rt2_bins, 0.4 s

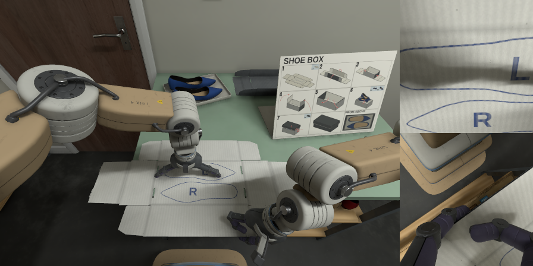R 201 -114 815, 0 29 -96, 56 79 24, 0, tips 0 -3 148, 0 11 108. L 382 40 795, 1 1 -100, 1 -100 -1, 126, tips 0 102 126, 0 -103 128. Base. Head 0 50. Camera 97 -2 1371, 64 0 -77, 0 -100 0

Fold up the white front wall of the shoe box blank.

0 171 128 172 127 128 128 255 128 129 128 128 128 128 128 128 128 128 128 128 0 128 128 128 128 128 128 128 128 128 128 128
